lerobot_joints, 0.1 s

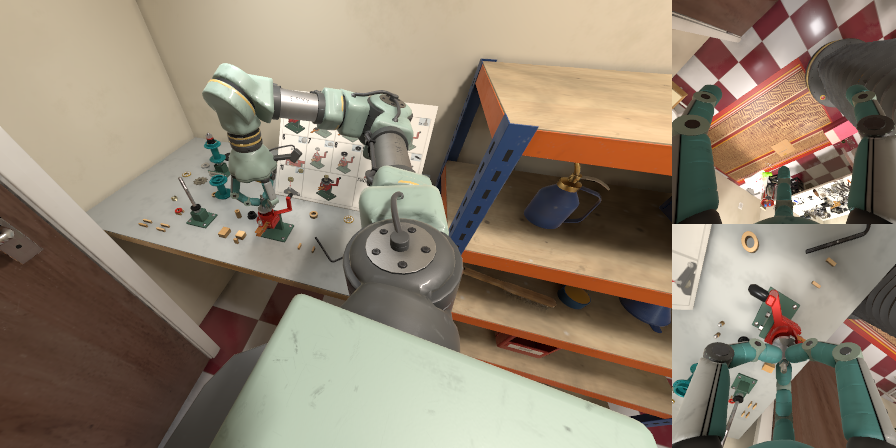R joints 80 78 -66 117 -132 130 76, 374 -421 116, 0 0 -100, -10 99 0, 6, tips 0 -11 132, 9 5 132, -10 6 132. L joints -11 119 30 123 -91 106 -81, 326 357 242, 0 0 -100, 0 -100 0, 142, tips 0 82 147, 71 -41 147, -71 -41 147. Torso joints 316. Base. Head -68 46. Camera 54 -75 503, 26 -65 -72, -93 -37 0
{"right_j1.pos": 80.1, "right_j2.pos": 78.1, "right_j3.pos": -65.9, "right_j4.pos": 117.1, "right_j5.pos": -132.3, "right_j6.pos": 130.2, "right_j7.pos": 76.1, "right_grip.pos": 4, "right_thumb_x.pos": 0.0, "right_thumb_y.pos": -11.1, "right_thumb_z.pos": 131.6, "right_index_x.pos": 9.4, "right_index_y.pos": 5.1, "right_index_z.pos": 132.0, "right_middle_x.pos": -10.2, "right_middle_y.pos": 5.6, "right_middle_z.pos": 131.7, "left_j1.pos": -10.6, "left_j2.pos": 119.3, "left_j3.pos": 29.7, "left_j4.pos": 123.2, "left_j5.pos": -90.7, "left_j6.pos": 105.9, "left_j7.pos": -80.6, "left_grip.pos": 100, "left_thumb_x.pos": 0.0, "left_thumb_y.pos": 82.0, "left_thumb_z.pos": 146.6, "left_index_x.pos": 71.1, "left_index_y.pos": -41.1, "left_index_z.pos": 146.5, "left_middle_x.pos": -71.1, "left_middle_y.pos": -41.0, "left_middle_z.pos": 146.5, "t1.pos": 316.4, "forward.pos": 0.0, "left.pos": 0.0, "turn_left.pos": 0.0, "pan.pos": -68.3, "tilt.pos": 45.9}

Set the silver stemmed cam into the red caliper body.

{"right_j1.pos": 79.6, "right_j2.pos": 78.4, "right_j3.pos": -66.3, "right_j4.pos": 116.8, "right_j5.pos": -131.3, "right_j6.pos": 128.8, "right_j7.pos": 71.5, "right_grip.pos": 0, "right_thumb_x.pos": 0.0, "right_thumb_y.pos": -7.0, "right_thumb_z.pos": 129.5, "right_index_x.pos": 4.3, "right_index_y.pos": 1.1, "right_index_z.pos": 128.0, "right_middle_x.pos": -3.9, "right_middle_y.pos": 2.0, "right_middle_z.pos": 127.0, "left_j1.pos": -10.6, "left_j2.pos": 119.3, "left_j3.pos": 29.7, "left_j4.pos": 123.2, "left_j5.pos": -90.7, "left_j6.pos": 105.9, "left_j7.pos": -80.6, "left_grip.pos": 100, "left_thumb_x.pos": 0.0, "left_thumb_y.pos": 82.0, "left_thumb_z.pos": 146.6, "left_index_x.pos": 71.1, "left_index_y.pos": -41.1, "left_index_z.pos": 146.5, "left_middle_x.pos": -71.1, "left_middle_y.pos": -41.0, "left_middle_z.pos": 146.5, "t1.pos": 316.4, "forward.pos": 0.0, "left.pos": 0.0, "turn_left.pos": 0.0, "pan.pos": -68.2, "tilt.pos": 45.9}
